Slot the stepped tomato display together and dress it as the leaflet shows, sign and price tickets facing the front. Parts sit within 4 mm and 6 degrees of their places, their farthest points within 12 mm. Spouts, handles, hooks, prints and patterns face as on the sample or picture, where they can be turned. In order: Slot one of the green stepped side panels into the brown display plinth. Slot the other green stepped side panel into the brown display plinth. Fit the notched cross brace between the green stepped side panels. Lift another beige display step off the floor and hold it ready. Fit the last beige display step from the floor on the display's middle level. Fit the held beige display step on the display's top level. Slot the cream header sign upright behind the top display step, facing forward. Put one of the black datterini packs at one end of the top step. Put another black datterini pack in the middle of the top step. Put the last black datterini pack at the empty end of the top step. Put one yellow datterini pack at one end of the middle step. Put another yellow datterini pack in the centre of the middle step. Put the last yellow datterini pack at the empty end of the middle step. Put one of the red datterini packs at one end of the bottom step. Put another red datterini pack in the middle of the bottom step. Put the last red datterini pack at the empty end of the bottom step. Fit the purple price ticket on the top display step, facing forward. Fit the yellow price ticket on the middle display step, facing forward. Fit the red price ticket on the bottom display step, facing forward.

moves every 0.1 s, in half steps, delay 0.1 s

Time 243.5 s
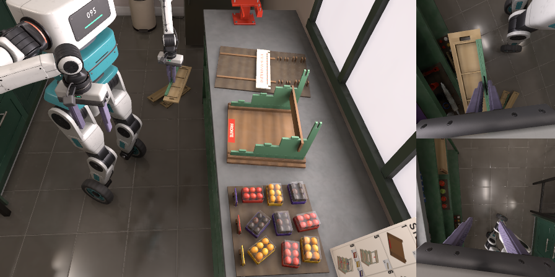C552 R419688402500600500401500511076e350629375 L464786569500600500402500518014e454665621

L535436401500490500500
L535436399500490500500
L537436399500488500500
L535434399498488500500
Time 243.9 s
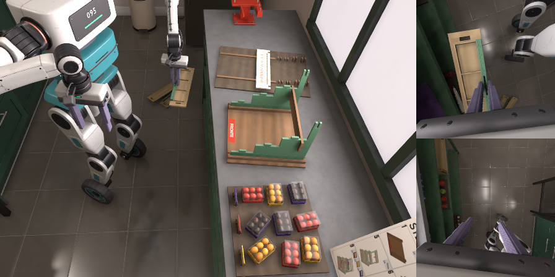C552 R419688402499600500401499511076e350629375 L472772547499600501400499509014e463667611

L533434399498490498500
L529434400500492498500
L522430402500494500500
L516426403498496500500
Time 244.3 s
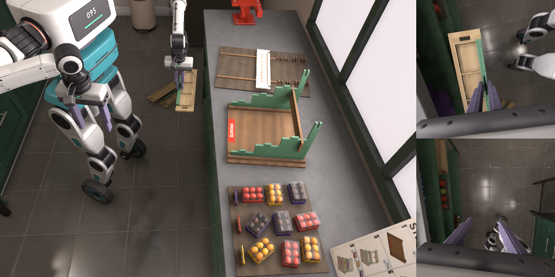C552 R419688402499600500401499511076e350629375 L478757525499600501400499502014e473668596

L510422405e538486424
L506422404e537478417
L502422404e533474415
L500422403
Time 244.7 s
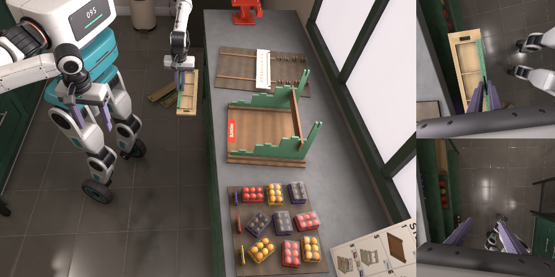C552 R419688402499600500401499511076e350629375 L479740504499600500400499502014e481664578

L500426401500502500500
L498432401e514464403
L496442409498504500500e507462412
L494454425498506498500
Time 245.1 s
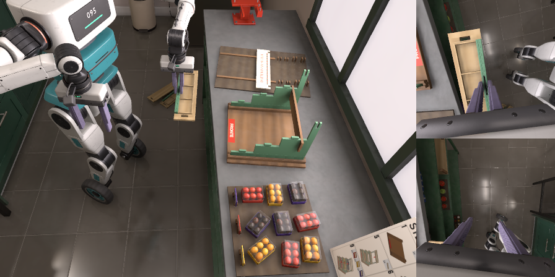C552 R419688402499600500401499511076e350629375 L479725482499600501400499504014e484657557

L495470449
L499482470
L499492488
hold
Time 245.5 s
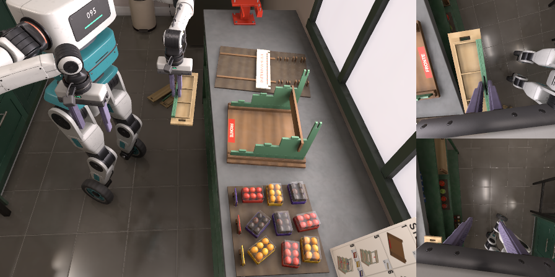C552 R419688402499600500401499511076e350629375 L478720474500600500400500505014e484655549

L500500500
hold
B501500500
B509500500
B522500500
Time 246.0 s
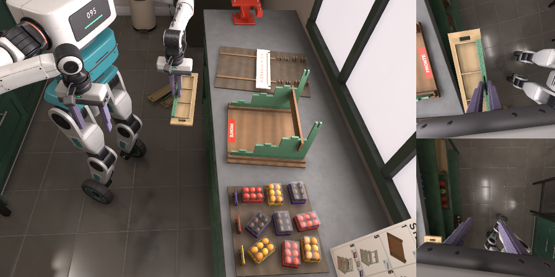C552 R420688402500600500401500511076e351629375 L479720474500600500400500505014e485655549

B535500500
B546500500
B554500500
B559500500
